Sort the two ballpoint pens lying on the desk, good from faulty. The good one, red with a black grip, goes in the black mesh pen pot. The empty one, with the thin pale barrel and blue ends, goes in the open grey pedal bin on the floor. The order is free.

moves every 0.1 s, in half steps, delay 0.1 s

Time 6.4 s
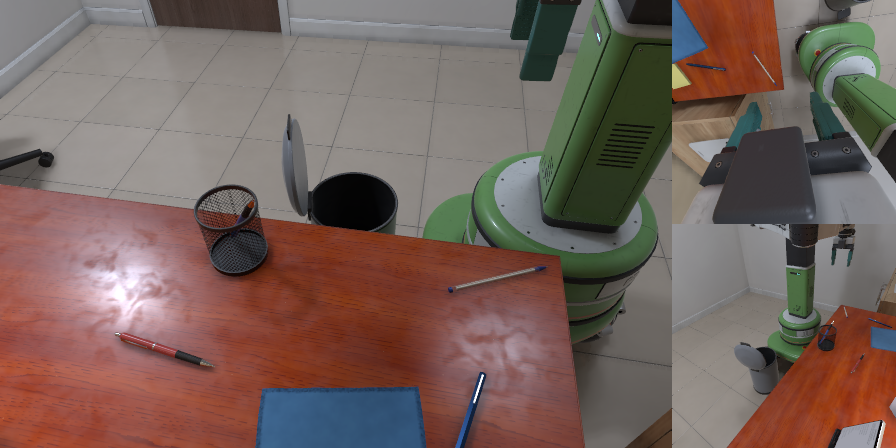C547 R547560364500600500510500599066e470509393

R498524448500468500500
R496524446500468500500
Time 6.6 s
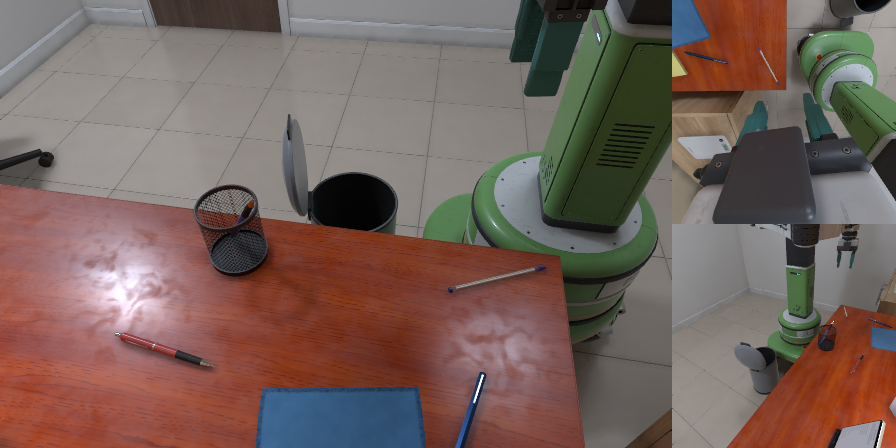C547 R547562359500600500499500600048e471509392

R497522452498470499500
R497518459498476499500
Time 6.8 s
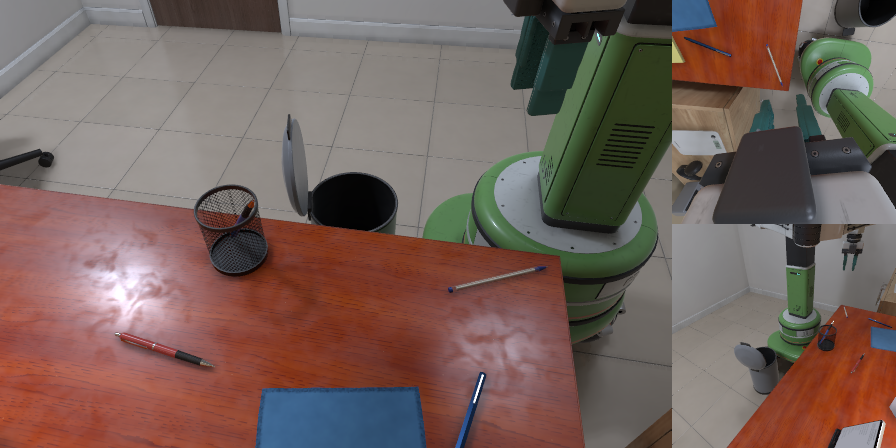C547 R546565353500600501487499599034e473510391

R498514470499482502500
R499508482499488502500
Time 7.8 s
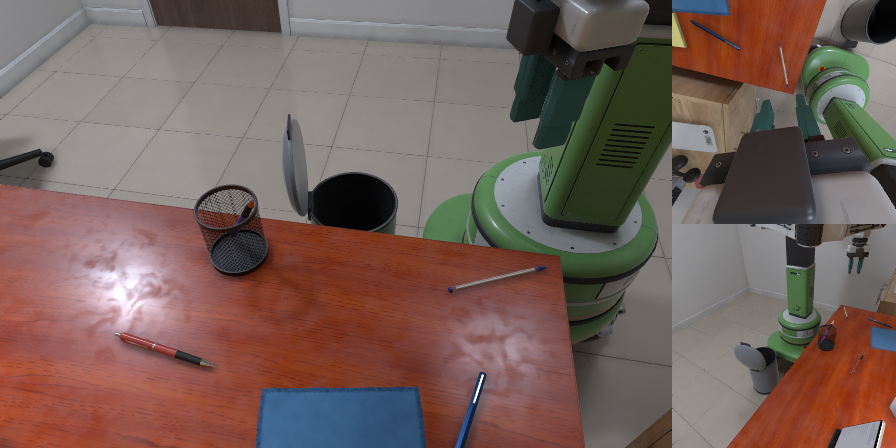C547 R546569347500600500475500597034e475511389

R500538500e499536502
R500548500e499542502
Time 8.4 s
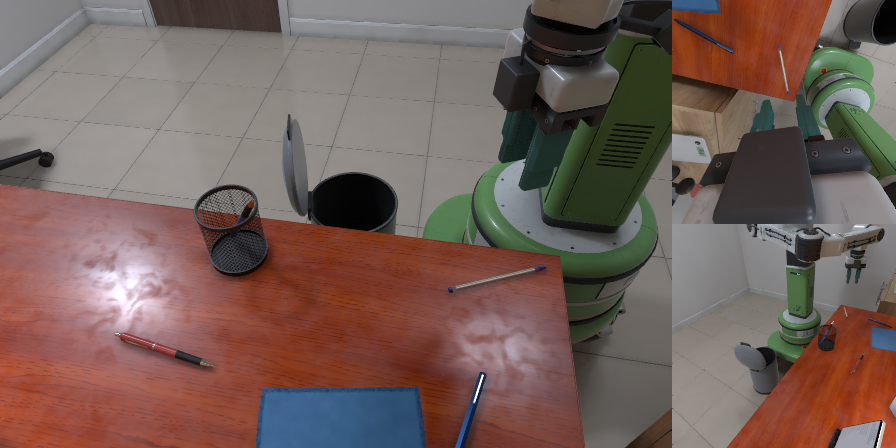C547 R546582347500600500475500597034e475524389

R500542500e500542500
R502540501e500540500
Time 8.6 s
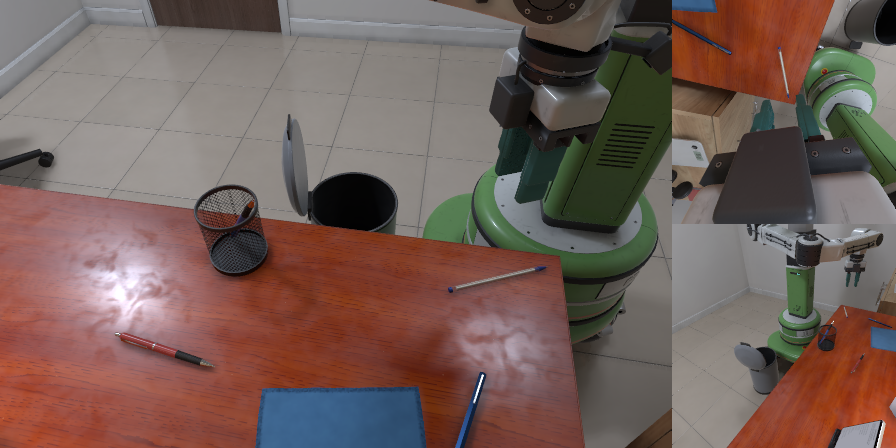C547 R546587347500600500475500597034e475529389

R502536501e500538500
R500536500e499538502
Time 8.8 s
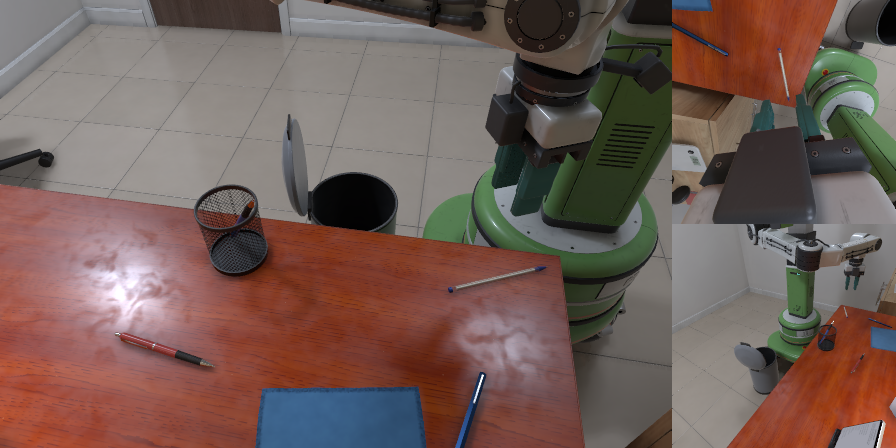C547 R546591347500600500475500597034e475533389

R500534500e499534502
R500530500e500532500
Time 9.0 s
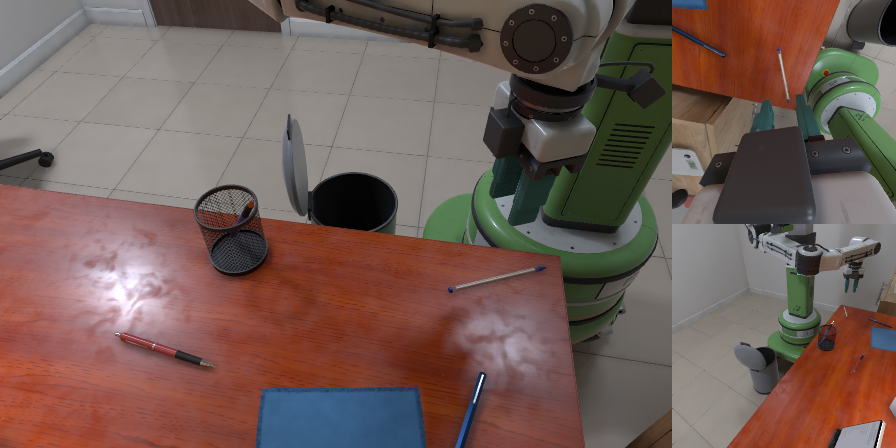C547 R546595347500600500475500597034e475537389

R500532500e498532499
R500538500e498538499
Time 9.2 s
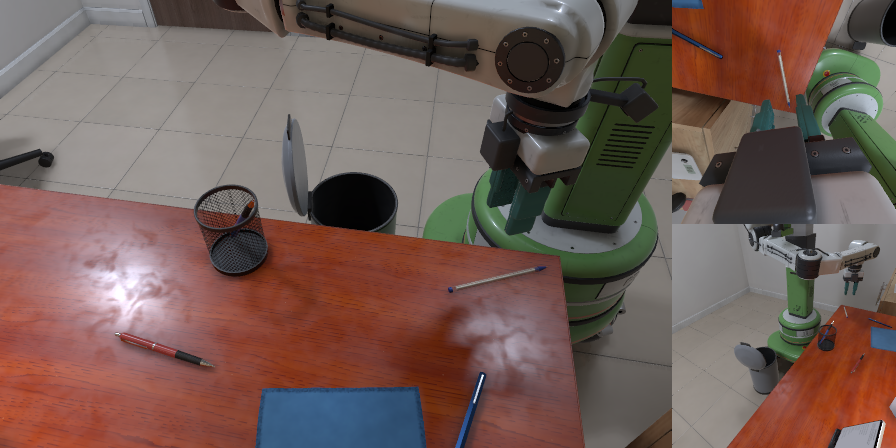C547 R546599347500600500475500597034e475541389

R500544500e499544502
R500536500e499538502
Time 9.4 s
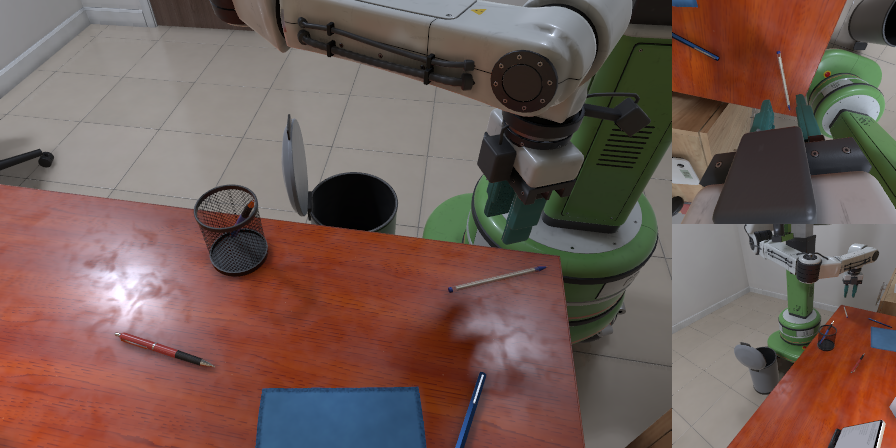C547 R546603347500600500475500597034e475545389

R500534500e499534502
R502530501e500532500
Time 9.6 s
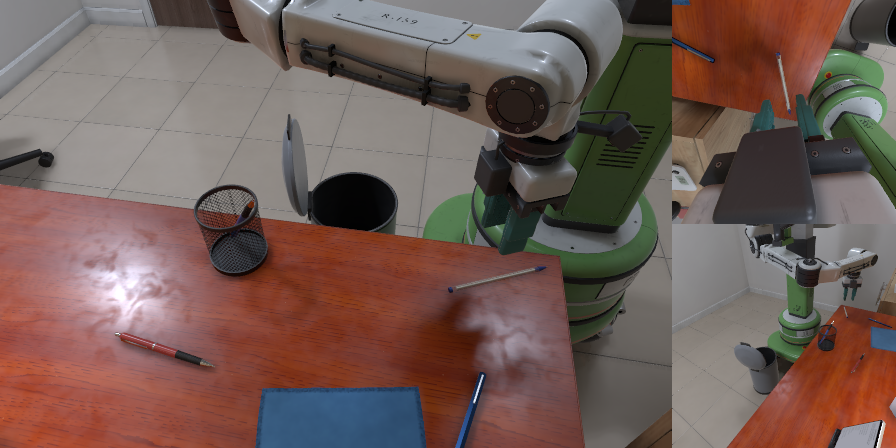C547 R546607347500600500475500597034e475549389

R502532501e500532500
R500530500e498532499
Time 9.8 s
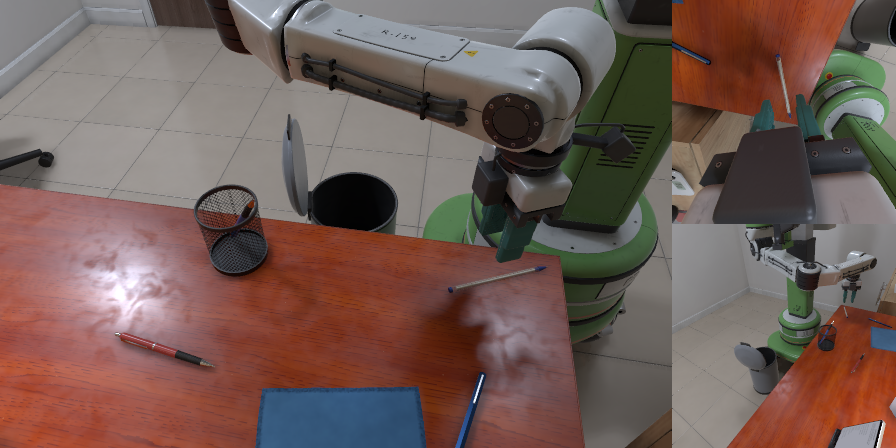C547 R546611347500600500475500597034e475553389

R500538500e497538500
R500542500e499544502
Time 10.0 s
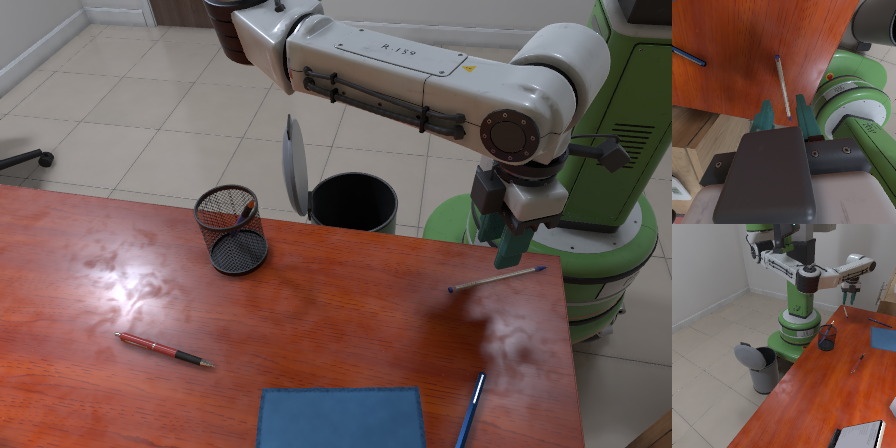C547 R546614347500600500475500597034e475556389

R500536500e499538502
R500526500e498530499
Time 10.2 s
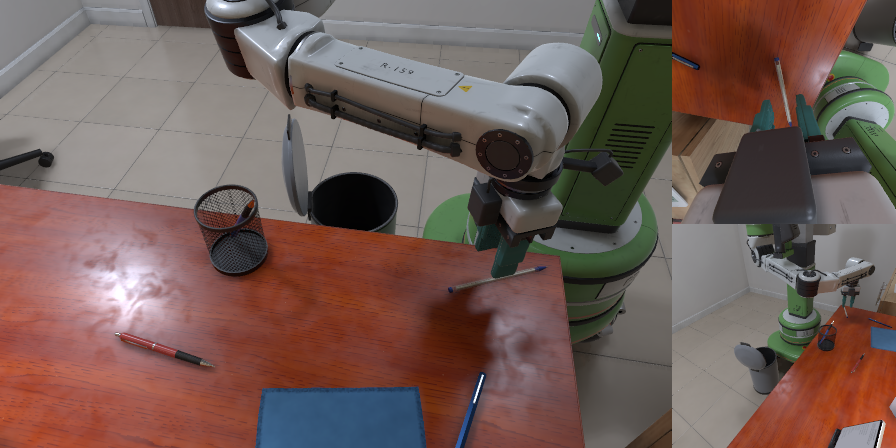C547 R546619347500600500475500597034e475561389

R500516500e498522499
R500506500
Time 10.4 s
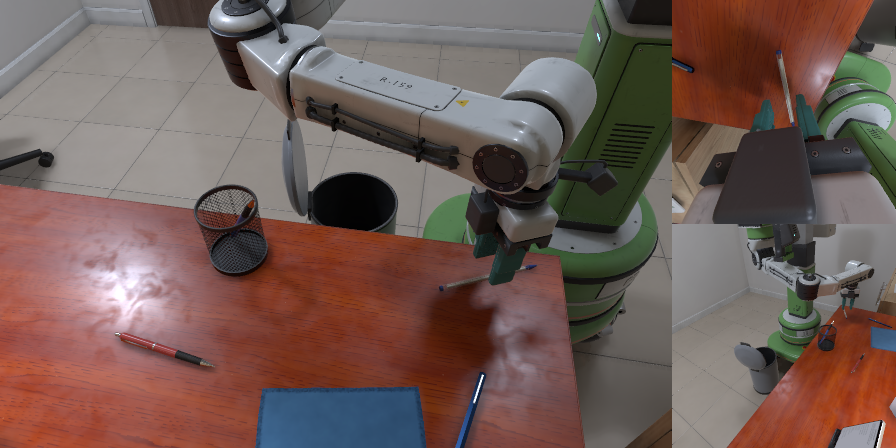C547 R546622347500600500475500597034e475564389

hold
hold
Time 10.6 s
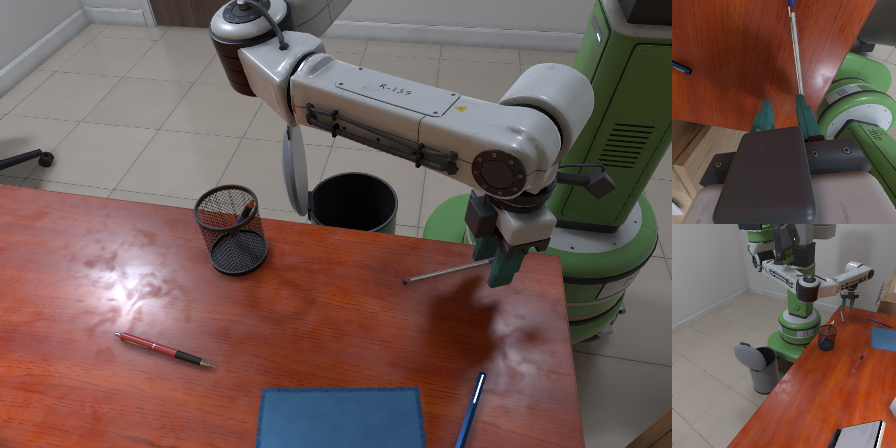C547 R546622347500600500475500597034e475566389

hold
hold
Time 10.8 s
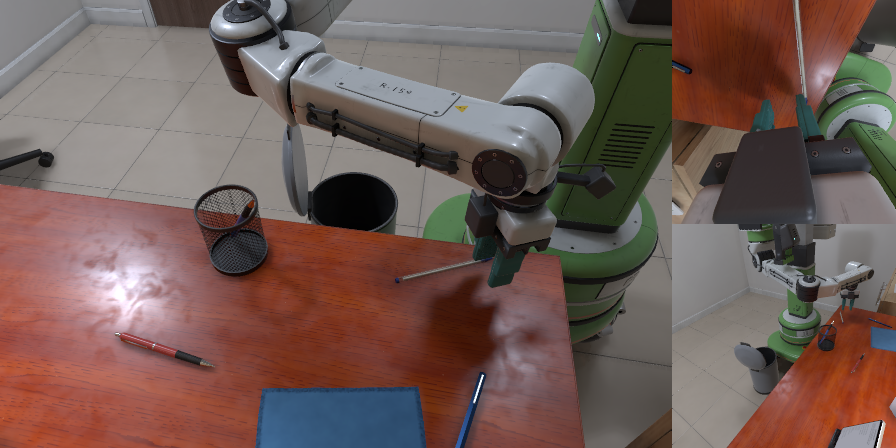C547 R546622347500600500475500597034e475566389

R490504503
R477506507
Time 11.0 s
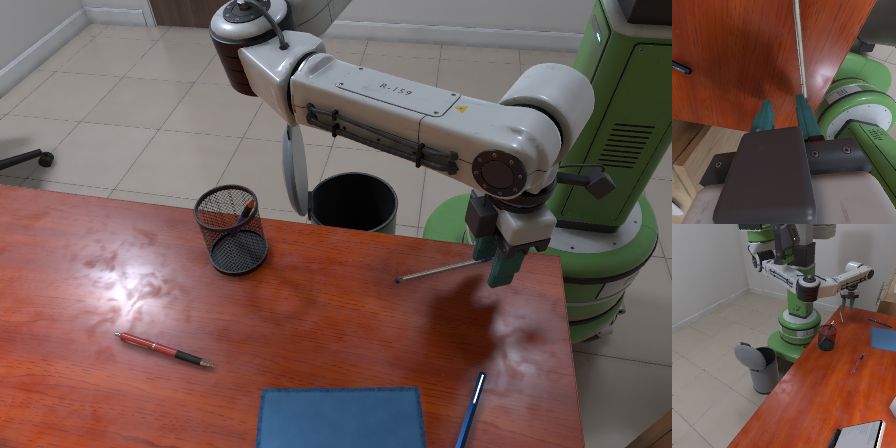C547 R546623347500600500475500597034e475566389

R454512513501498498500
R441516517
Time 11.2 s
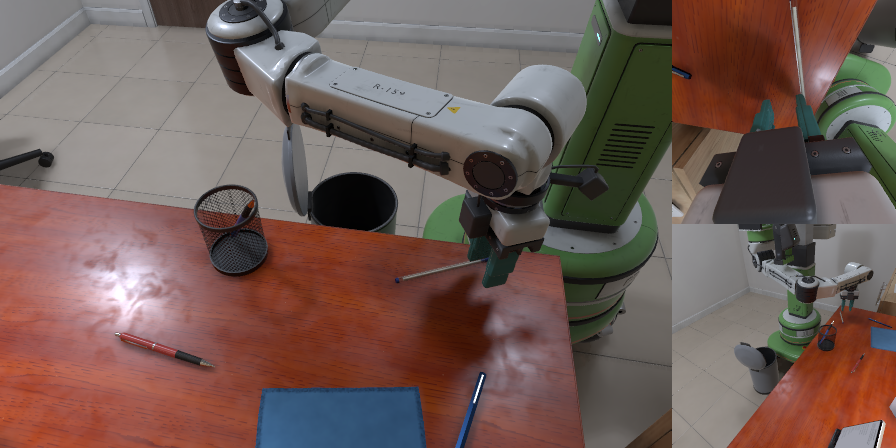C547 R544623348500600500475500597034e473566391

R444518517
R459518511
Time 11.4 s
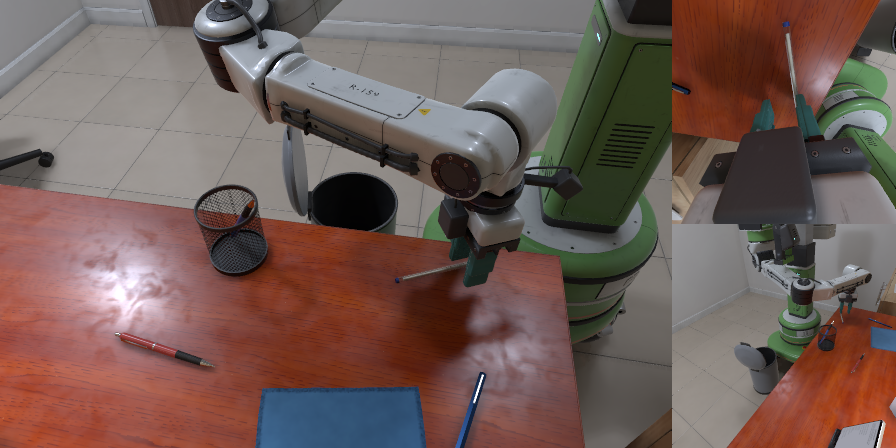C547 R537625349500600500475500597034e468567395

R475520506
R490520503
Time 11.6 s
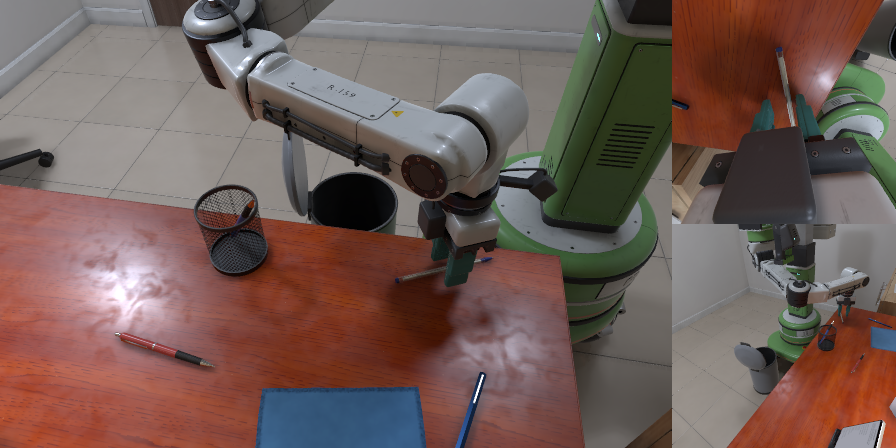C547 R532627351500600500474500597034e464568398

R499512502
hold
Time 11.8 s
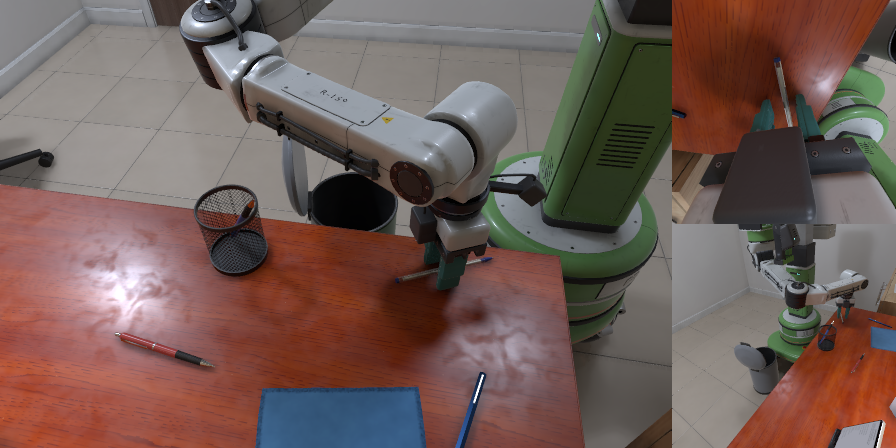C547 R531629351500600500474500597034e464569399

hold
R500502500500500500466
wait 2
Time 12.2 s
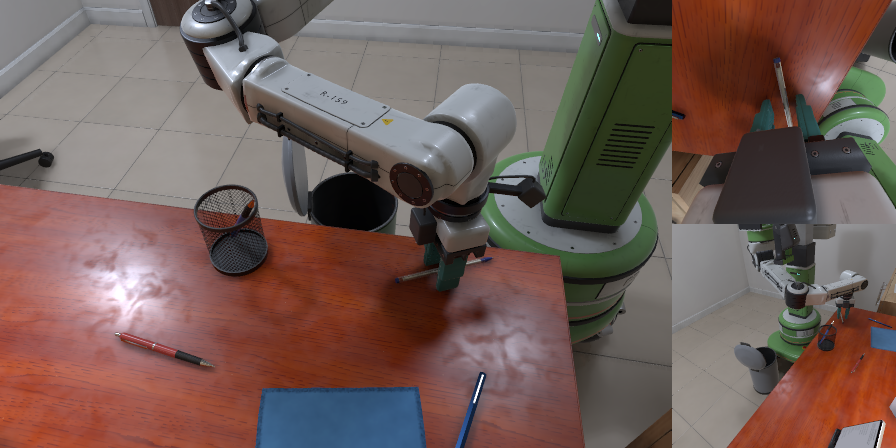C547 R531629351500600500474500597034e464569399

hold
hold
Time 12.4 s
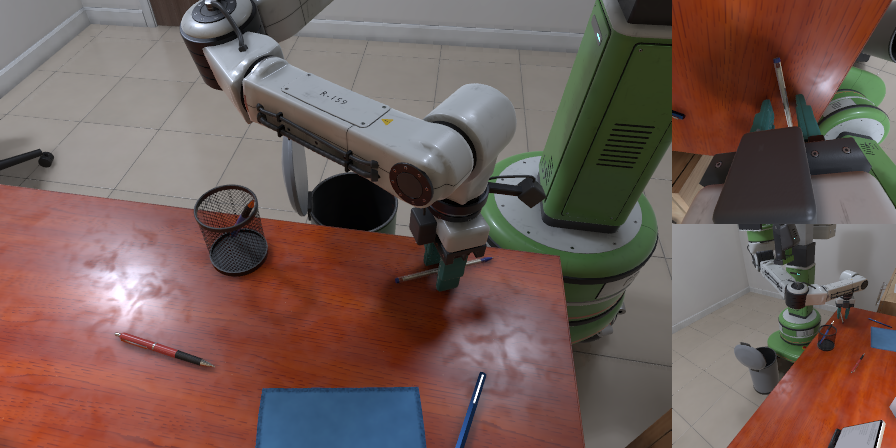C547 R531629351500600500474500597031e464569399

hold
hold
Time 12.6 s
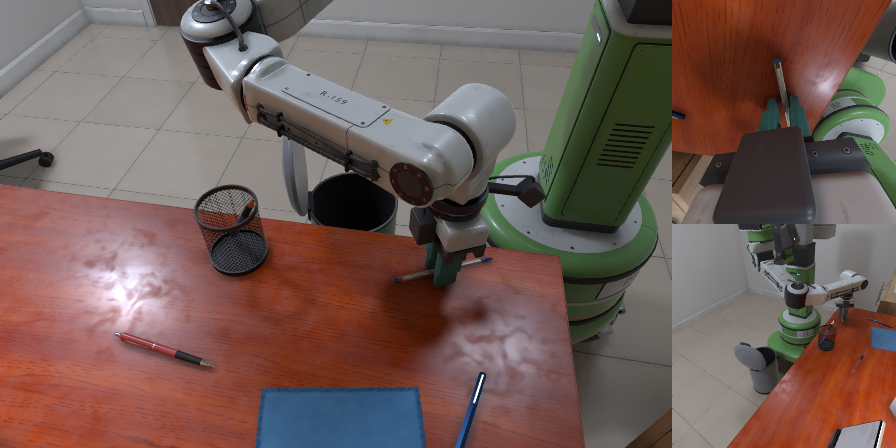C547 R531629351500600500474500597013e464569399

hold
hold
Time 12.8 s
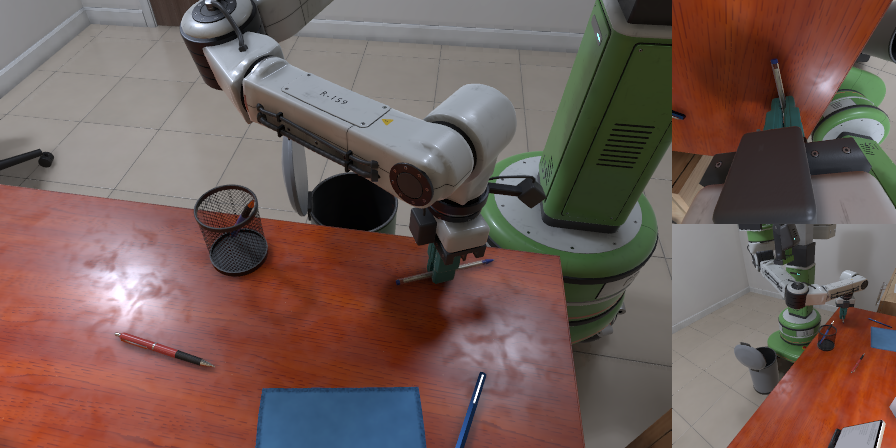C547 R531629351500600500474500597007e464569399

hold
R499492504
R495478509
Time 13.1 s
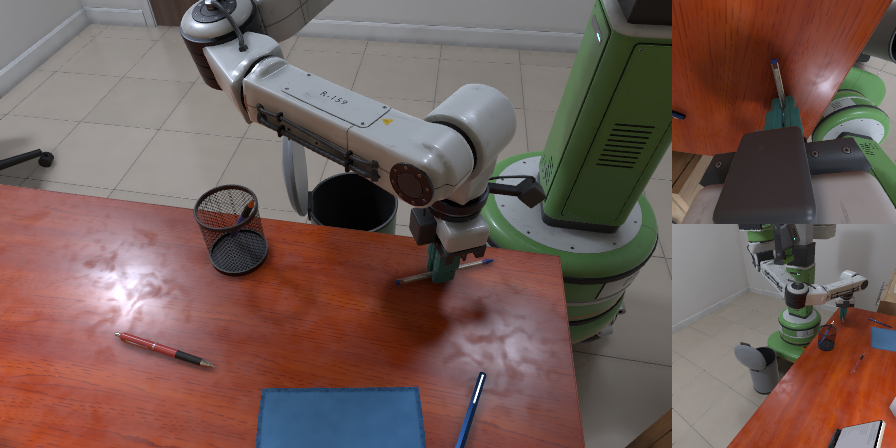C547 R531629351500600500474500597007e464569399

R484458520500502500500
R472448536500504497500
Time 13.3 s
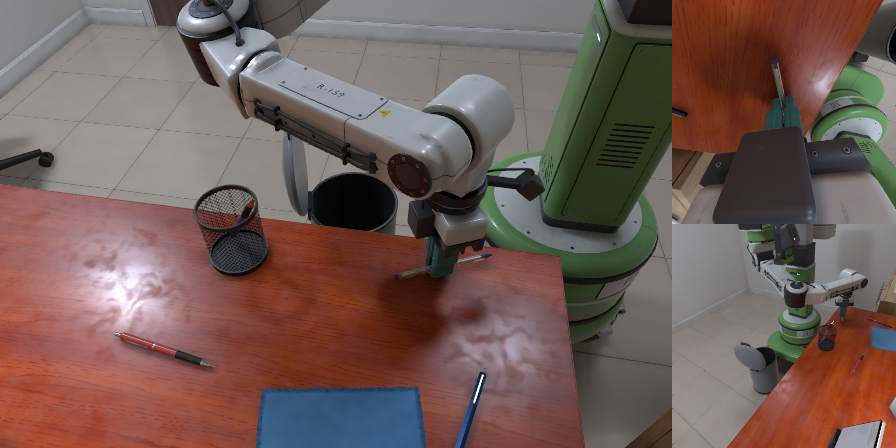C547 R530626352500600500475500597007e463568399

R454452558500506497500e444488555
R445464576501508496500
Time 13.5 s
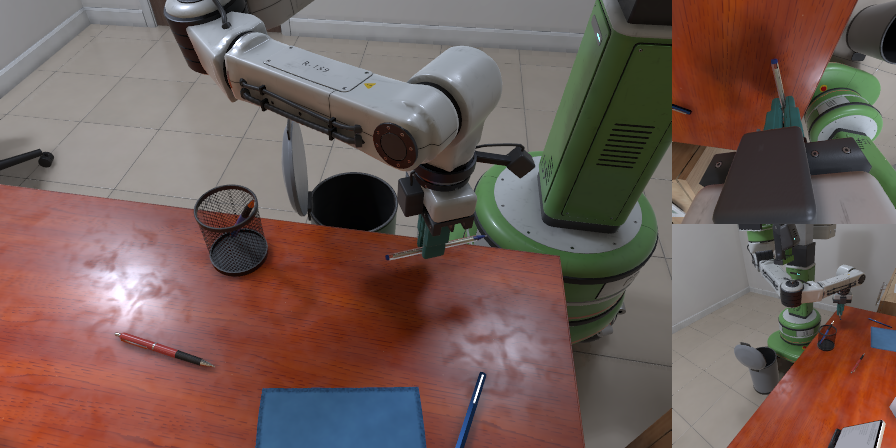C547 R526620357501600499476501597007e459565402

R440478585502508497500
R438486589502508497500
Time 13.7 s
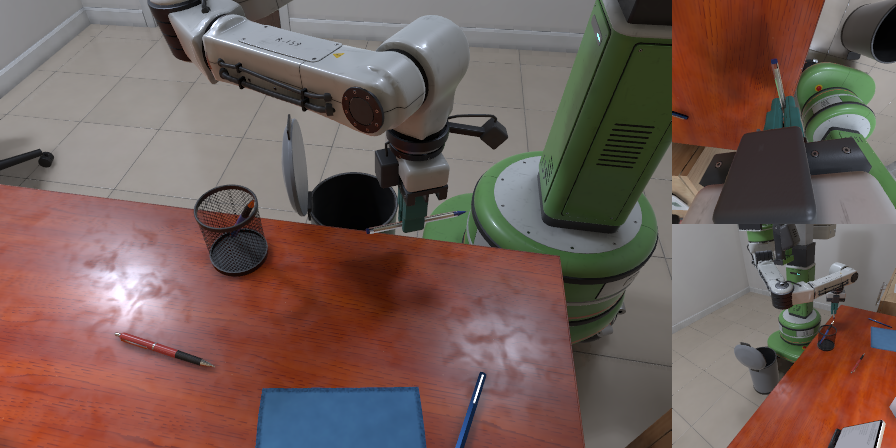C547 R520617365503600499479501598007e452565410

R437496590501510496500
R437502590501510496500
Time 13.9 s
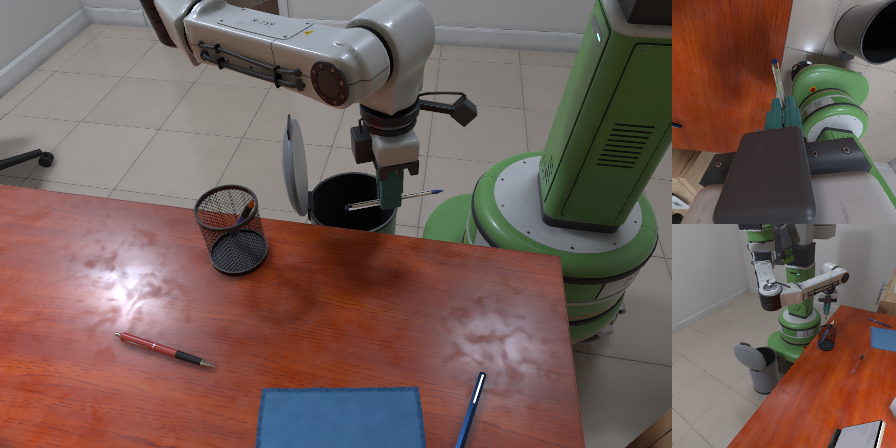C547 R513616375504600499482501598007e445565420

R438508591501510496500
R441514591504510495500e464520627
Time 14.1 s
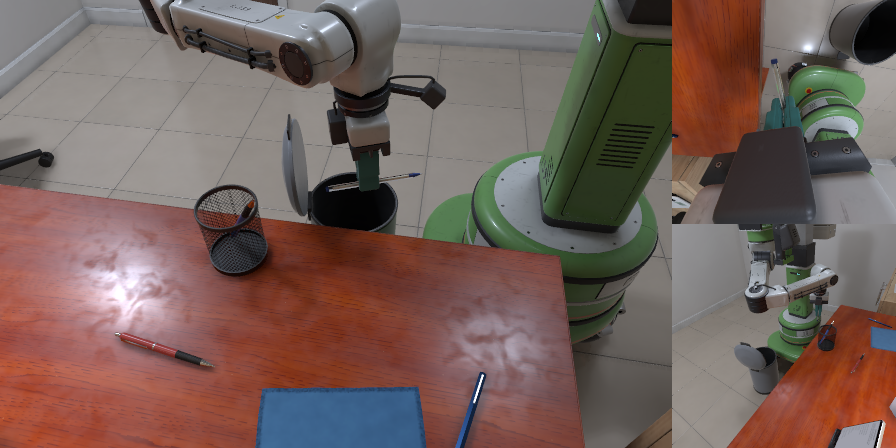C547 R506616385506600499486502599007e439566432

R443518592502512494500e476524637
R445520592501512496500e486522644
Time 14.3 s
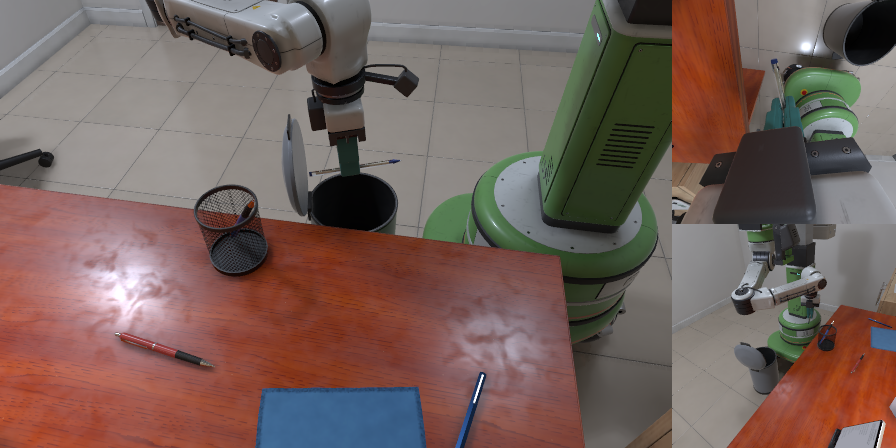C547 R500618394508600499490501600007e435568446

R447524593501512496500e499520650
R451528591501514496500
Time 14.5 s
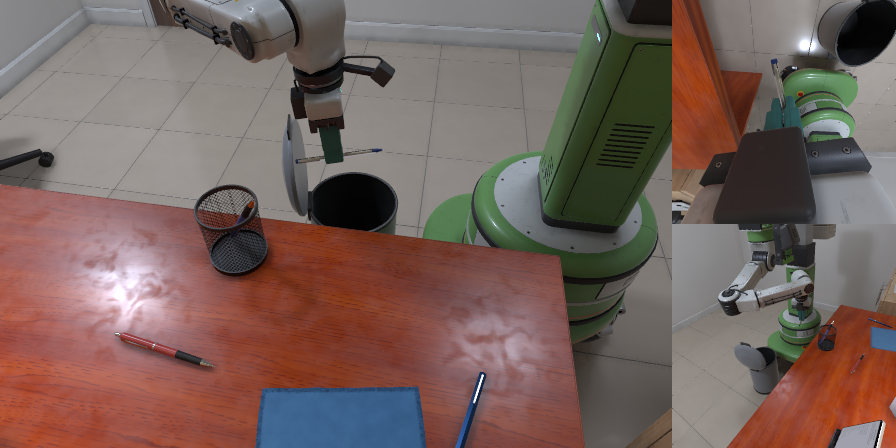C547 R494620404510600499495502600007e433570462

R455532592501514496500
R459536595501514496500
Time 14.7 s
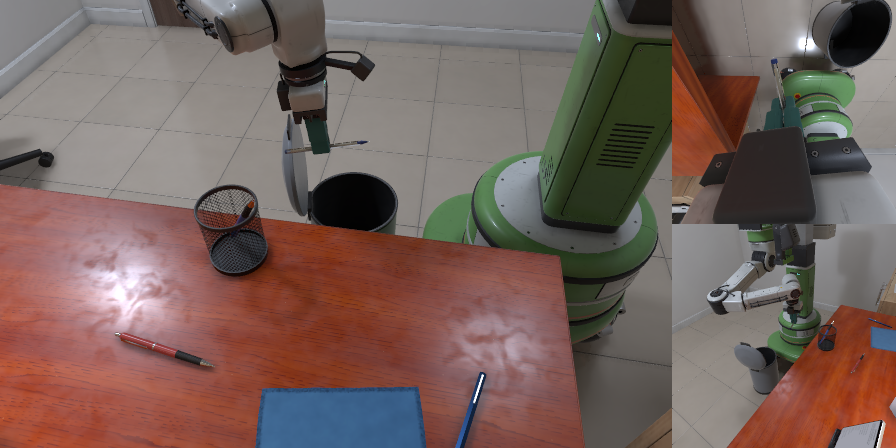C547 R489624414512599498501502600007e434572479

R464542594502514494500
R470544593502514494500
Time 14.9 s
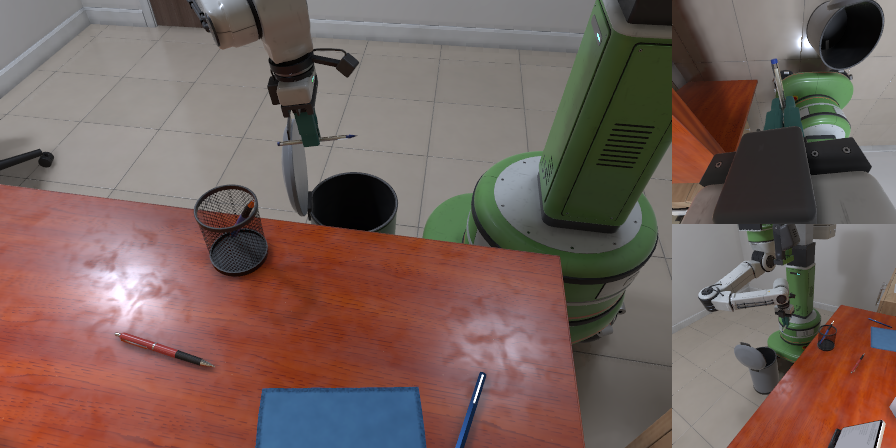C547 R484628425513599498506502600007e438573496

R477548594502514497500
R484552594502514497500e587504619
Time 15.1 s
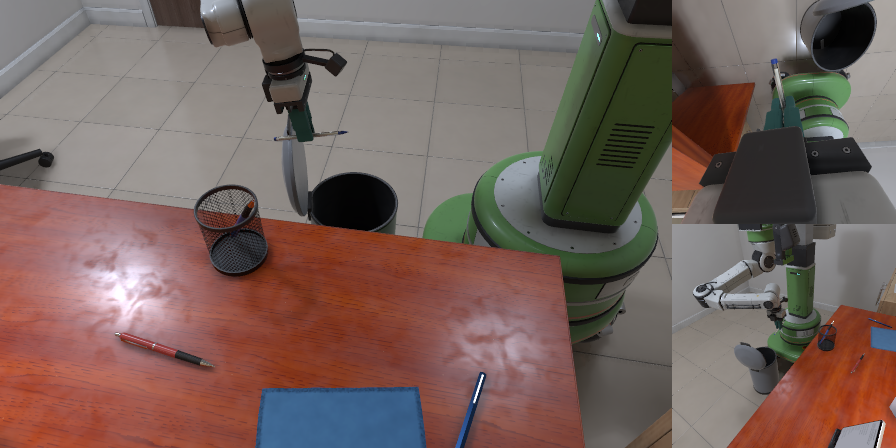C547 R481633435515599498511501599007e445574511

R495556593501514498500e596502611
R505558591501514498500e599498598
